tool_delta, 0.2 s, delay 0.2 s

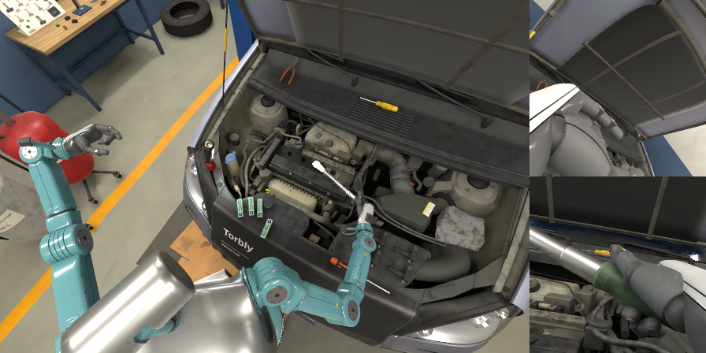R 347 1085 437, -17 66 73, 63 -49 59, 0, tips 67 96 77, 21 42 78, 5 39 69. L -473 547 417, 91 1 -42, -42 0 -91, 25, tips 15 -19 124, 15 -74 125, 6 -43 74. Base. Camera 2006, -6 88 48, 100 7 0

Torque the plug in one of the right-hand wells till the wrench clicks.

R505492495500495502500t497500503i500499494m500502492 L500500500500500500501t500501500i500501500m500500499 B500500500
